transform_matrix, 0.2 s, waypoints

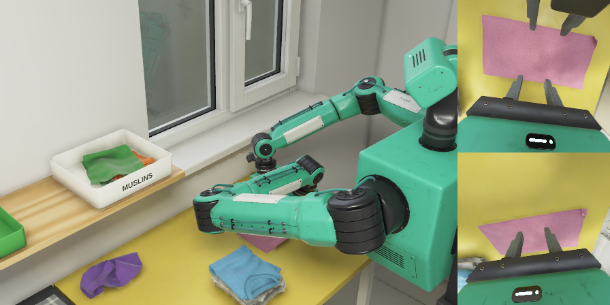R 605 -58 837, -21 0 -98, 1 -100 0, 46. L 495 -48 837, 21 1 -98, 0 -100 -1, 46. Base. Camera -458 1077 1907, 65 -58 -49, -67 -75 0
right matrix: 0.978 0.007 -0.209 0.605 0.007 -1.000 0.000 -0.058 -0.209 -0.001 -0.978 0.837; gripper: 0.046
left matrix: 0.978 -0.004 0.210 0.495 -0.006 -1.000 0.009 -0.048 0.210 -0.010 -0.978 0.837; gripper: 0.046
base: 0.000 0.000 0.000

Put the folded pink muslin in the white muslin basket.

right matrix: 0.978 0.007 -0.209 0.605 0.007 -1.000 0.000 -0.058 -0.209 -0.001 -0.978 0.829
left matrix: 0.978 -0.005 0.210 0.495 -0.007 -1.000 0.009 -0.049 0.210 -0.010 -0.978 0.829
